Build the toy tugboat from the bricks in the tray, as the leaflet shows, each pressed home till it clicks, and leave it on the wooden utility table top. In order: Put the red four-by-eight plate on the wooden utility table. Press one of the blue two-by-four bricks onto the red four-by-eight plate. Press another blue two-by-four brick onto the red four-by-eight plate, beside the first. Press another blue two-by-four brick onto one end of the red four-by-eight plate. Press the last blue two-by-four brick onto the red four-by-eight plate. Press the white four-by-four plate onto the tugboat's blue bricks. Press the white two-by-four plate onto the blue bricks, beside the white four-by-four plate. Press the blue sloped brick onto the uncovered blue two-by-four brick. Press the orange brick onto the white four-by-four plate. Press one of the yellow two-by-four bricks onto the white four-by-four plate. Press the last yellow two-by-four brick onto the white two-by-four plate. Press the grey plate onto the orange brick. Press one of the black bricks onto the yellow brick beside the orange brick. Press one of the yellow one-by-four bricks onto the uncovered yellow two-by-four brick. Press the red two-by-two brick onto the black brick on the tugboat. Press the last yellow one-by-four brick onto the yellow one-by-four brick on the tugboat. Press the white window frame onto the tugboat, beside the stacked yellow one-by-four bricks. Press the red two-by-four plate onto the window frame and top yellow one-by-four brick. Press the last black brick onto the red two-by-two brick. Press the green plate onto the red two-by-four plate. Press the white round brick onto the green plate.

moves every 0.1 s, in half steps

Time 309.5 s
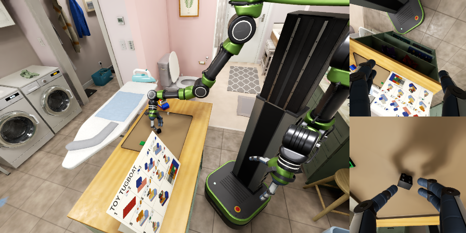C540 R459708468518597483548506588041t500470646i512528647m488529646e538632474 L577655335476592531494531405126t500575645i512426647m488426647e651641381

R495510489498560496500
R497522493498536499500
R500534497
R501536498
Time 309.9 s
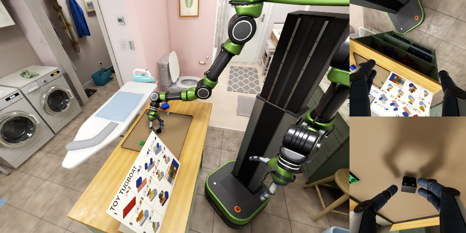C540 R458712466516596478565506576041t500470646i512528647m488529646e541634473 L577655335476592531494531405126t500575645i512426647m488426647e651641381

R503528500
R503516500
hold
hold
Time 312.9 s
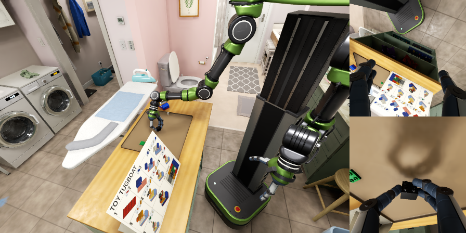C540 R458709466515597479565506576023t500480645i512518646m488523646e543635472 L577655335476592531494531405126t500575645i512426647m488426647e651641381

Rm500491498
Rt500509497m500491497
hold
R500488500500498503500m500490497
R499470502501494506500
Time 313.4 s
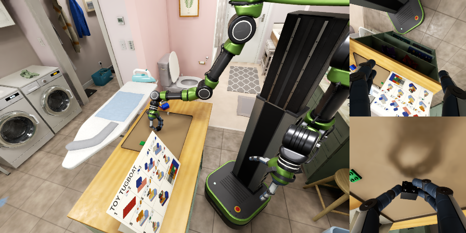C540 R458708466515597479565507576023t500480645i512518646m488523646e543635472 L577655335476592531494531405126t500575645i512426647m488426647e651641381

R490462503505482521500
R481470506508466540500
R472484505514452559500
R469494502517444569500
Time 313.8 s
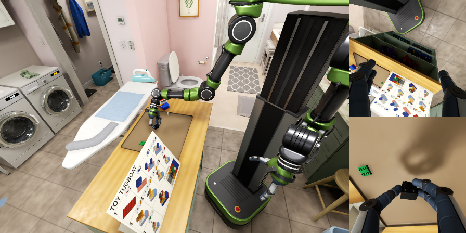C540 R454704467496599485547515587023t500480645i512518646m488523646e546636472 L577655335476592531494531405126t500575645i512426647m488426647e651641381

R468498497519442573500
R471500492519442573500
R476502485521442574500
R483502478521440574500
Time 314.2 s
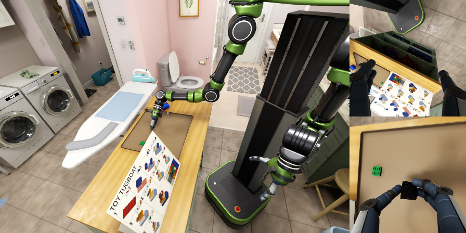C540 R448704466461591489509516598023t500480645i512518646m488523646e553639470 L577655335476592531494531405126t500575645i512426647m488426647e651641381

R493502468520440576500
R503502461520440576500
R516504453517442576500
R529504445517442576500
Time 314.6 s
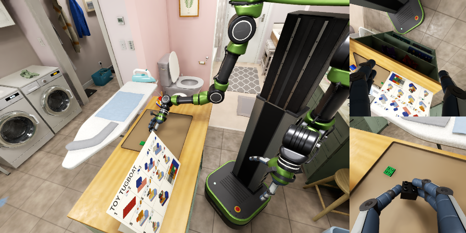C540 R448705460432570480473501596023t500480645i512518646m488523646e561640468 L577655335476592531494531405126t500575645i512426647m488426647e651641381

R537504441514444576500
R546506439514448574500
R540518450509458560500
R528536468505474538500
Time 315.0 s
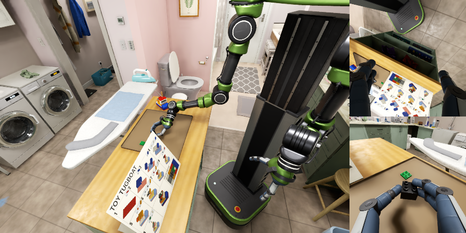C540 R454706450418543462451480585023t500480645i512518646m488523646e567641467 L578655335476592531494531405126t500575645i512426647m488426647e651641381

R515548486
R505550496501496506500
R503542500
R502532501
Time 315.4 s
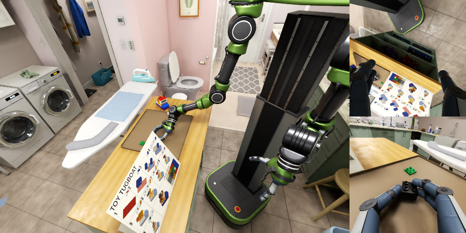C540 R455714449417539460449477583023t500480645i512518646m488523646e563641468 L577655335476592531494531405126t500575645i512426647m488426647e651641381

R503518500
R503508500
R503502500
hold
hold
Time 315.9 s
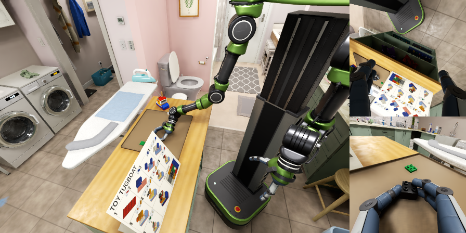C540 R455716449417539460449477583023t500480645i512518646m488523646e561640468 L577655335476592531494531405126t500575645i512426647m488426647e651641381

Rt500505499i500497499m500495499
Rt500499500i500500501m500499500
Rt500498500i500502500m500502500
Rt500497500i500503500m500503500
Rt500497500i500504500m500504500
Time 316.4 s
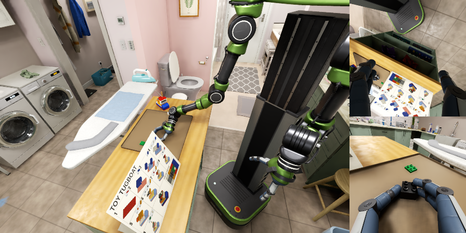C540 R455716449417539460449477583027t500478645i512520647m488524647e561640468 L577655335476592531494531405126t500575645i512426647m488426647e651641381

Rt500492500i500511500m500508500
Rt500492500m500506500
Rt500493500m500504500
Rm500501500
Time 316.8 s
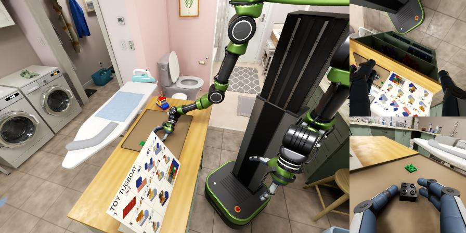C540 R455716449417539460449477583043t500470645i512529647m488531647e561640468 L577655335476592531494531405126t500575645i512426647m488426647e651641381

hold
Ri500501500
R503496500
hold
R503494500
R502486501
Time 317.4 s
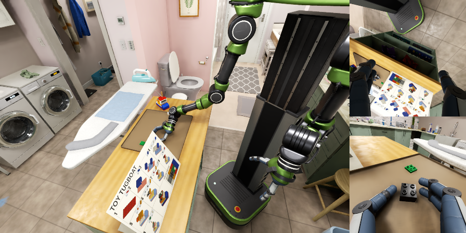C540 R455715449417539460449477583045t500468645i512531647m488531647e561640468 L577655335476592531494531405126t500575645i512426647m488426647e651641381

R502470501
R502448501
R502422501
R503422500
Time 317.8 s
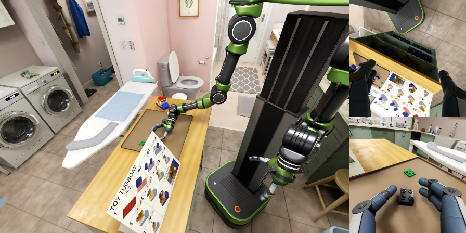C540 R455709449417539460449477583045t500468645i512531647m488531647e565641467 L577655335476592531494531405126t500575645i512426647m488426647e651641381

R503444500
hold
hold
hold
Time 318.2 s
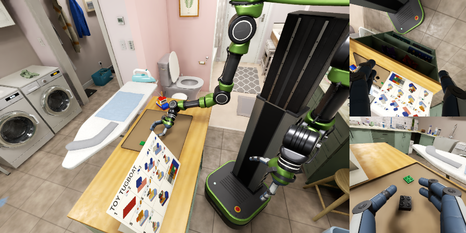C540 R455702449417539460449477583045t500468645i512531647m488531647e569642466 L578655335476592531494531405126t500575645i512426647m488426647e651641381

hold
Rt500499500
Rt500493502i500506501m500506501
Rt500481504i500520503m500519503
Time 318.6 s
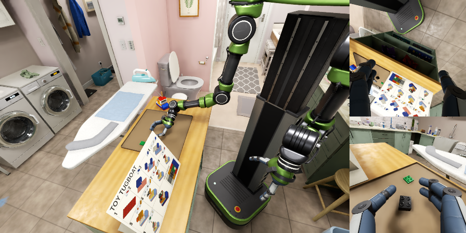C540 R455702449417539460449477583052t500465646i512533647m488534647e569642466 L577655335476592531494531405126t500575645i512426647m488426647e651641381

Rt500466502i500532502m500530502
Rt500466499i500533499m500536499
Ri500523497m500527497
Rt500486497i500515497
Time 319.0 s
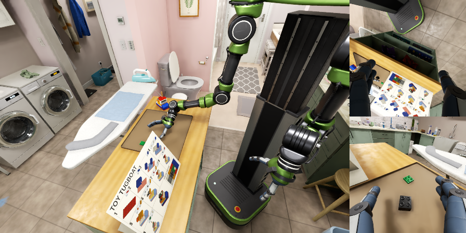C540 R455702449417539460449477583123t500430647i512568648m488571648e569642466 L577655335476592531494531405126t500575645i512426647m488426647e651641381

hold
hold
R500500500508502486500t500504500i500496500m500497500
R500504500514506470500t500512500i500488500m500489500
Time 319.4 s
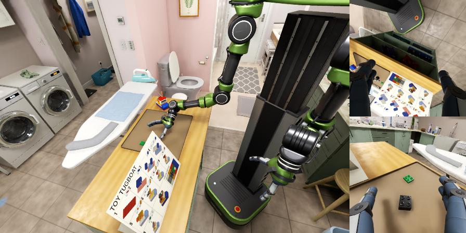C540 R455702449418543461449478583126t500427646i512571647m488572647e569642466 L577655335476592531494531405126t500575645i512426647m488426647e651641381

R498506499522510449500m500489500
R496508499526512435500t500510499i500490499m500490499
R493508500528514426500t500510499i500490499m500490499
R493510500529514422500t500511500i500489500m500489500
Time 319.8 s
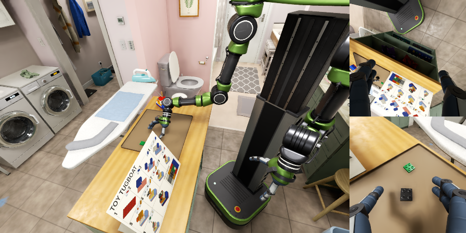C540 R454705449437573474447484584098t500441645i512557646m488557647e565641466 L578655335476592531494531405126t500575645i512426647m488426647e651641381

R493514500528514419500t500512500i500488500m500488500
R493514500528514419500t500512499i500487498m500488499
R492514501524514421500t500512495i500488494m500488495
R492512501522514425500t500512490i500487488m500488490
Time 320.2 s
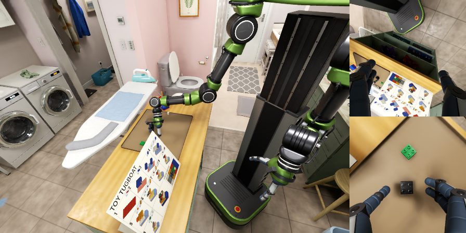C540 R453708449474596490449495586068t500456643i512541643m488542644e546637466 L577655335476592531494531405126t500575645i512426647m488426647e651641381

R494510501516512436500t500513485i500488486m500487485
R497508500513508450500t500512488i500489489m500489488
R500514500508504469500t500511493i500490495m500490493
R503520500t500511498i500490499m500490498
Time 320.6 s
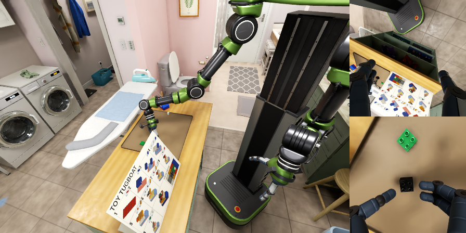C540 R453711449500600498453502588040t500471630i512527631m488528631e527627465 L577655335476592531494531405126t500575645i512426647m488426647e651641381

R503518500t500511500i500493500m500489500
Rt500503498i500498499m500498499
Rt500503500i500497500m500498500
Rt500502499i500498499m500499499
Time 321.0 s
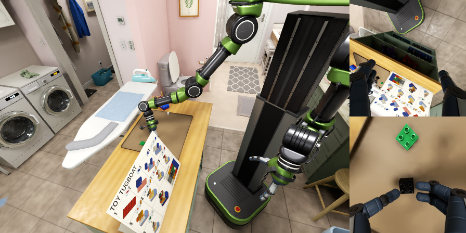C540 R453713449501600498453503588028t500478629i512522631m488522630e524625465 L577655335476592531494531405126t500575645i512426647m488426647e651641382

Rt500506498i500496499m500496499
Rt500501500i500499500m500499500
R504502501t500502499i500498500m500498500
R506510502t500499501i500500501m500500501
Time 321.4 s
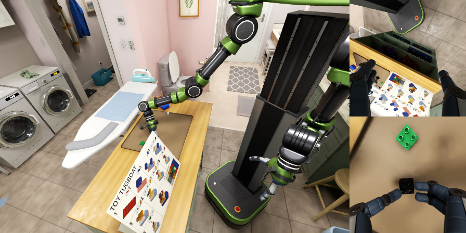C540 R453713449501600498453503588022t500481628i512520630m488520630e524625465 L577655335476592531494531405126t500575645i512426647m488426647e651641381

R508516503500502500500t500503499i500498499m500498499
R506514502t500500501i500499500m500499500
R504510501t500503499i500497499m500498499
Rt500498501i500500501m500499501
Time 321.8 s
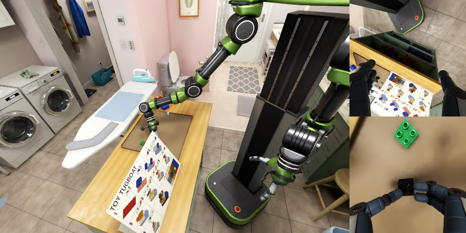C540 R454715450501600498454503589019t500482628i512518630m488519630e524625465 L577655335476592531494531405126t500575645i512426647m488426647e651641381

hold
Rt500498501m500500501
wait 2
Rt500505500i500495500m500495500
hold
Rt500505500i500495500m500495500
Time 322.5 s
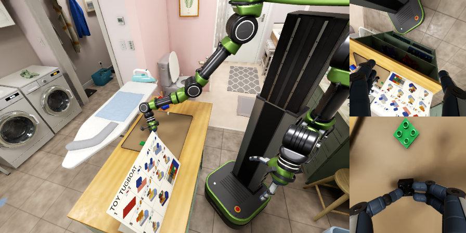C540 R454716450501600498454503589015t500484629i512516631m488516631e524625465 L577655335476592531494531405126t500575645i512426647m488426647e651641381

Rt500505500i500495500m500499500
Rt500504498i500497498m500497498
Rt500507495i500494496m500494496
Rt500511492i500491494m500491495
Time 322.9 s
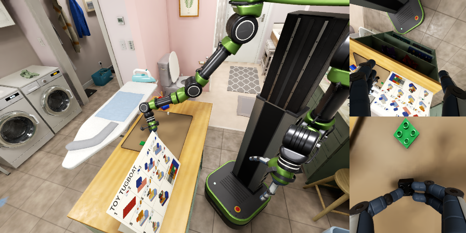C540 R454716450501600498454503589014t500484630i512515631m488515631e524625465 L577655335476592531494531405126t500575645i512426647m488426647e651641381

hold
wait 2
R503490500
R503478500
R503466500
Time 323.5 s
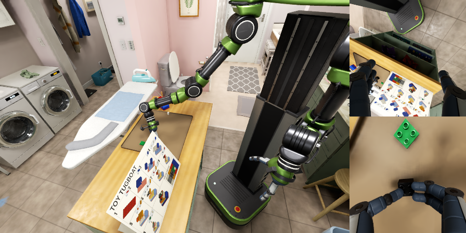C540 R454715450501600498454503589014t500484630i512515631m488515631e524625465 L577655335476592531494531405126t500575645i512426647m488426647e651641381

R503460500
R503466500
hold
hold
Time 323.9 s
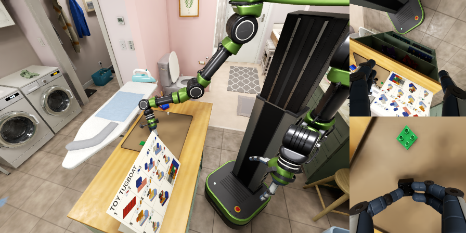C540 R454709450501600498454503589014t500484630i512515631m488515631e527627465 L577655335476592531494531405126t500575645i512426647m488426647e651641381

R502496501
hold
hold
R503486517500482503500
R506474533501462506500
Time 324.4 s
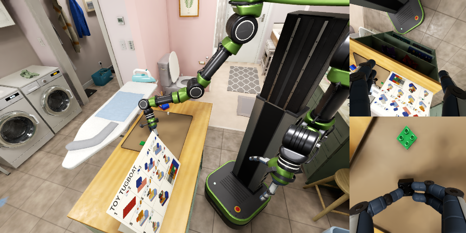C540 R454708451501600498450502587014t500484630i512515631m488515631e527627465 L577655335476592531494531405126t500575645i512426647m488426647e651641381

R507464556502442521500
R510462569506432536500
R513462578513426551500
R515462582521424554500
